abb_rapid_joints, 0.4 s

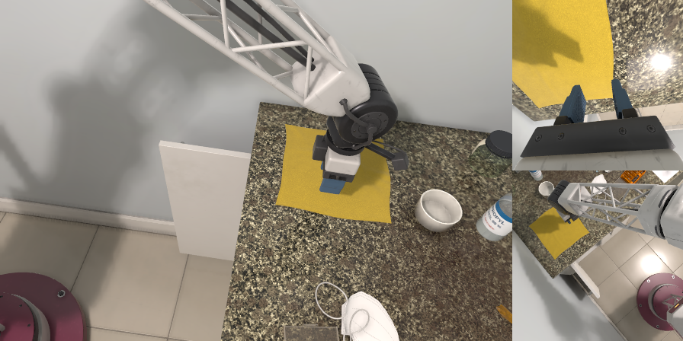R joints -16 30 13 86 0 51 18, 929 266 886, 0 0 -100, -3 -100 0, 44. Camera 793 -190 1459, -1 61 -79, 99 12 7
MoveAbsJ [-16.3,29.7,13.1,86.4,0.0,50.7,18.0], vmax, fine, tool0;
g_MoveTo 43.9;

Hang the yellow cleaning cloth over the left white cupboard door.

MoveAbsJ [-16.1,31.9,13.6,85.0,0.0,49.4,18.1], vmax, fine, tool0;
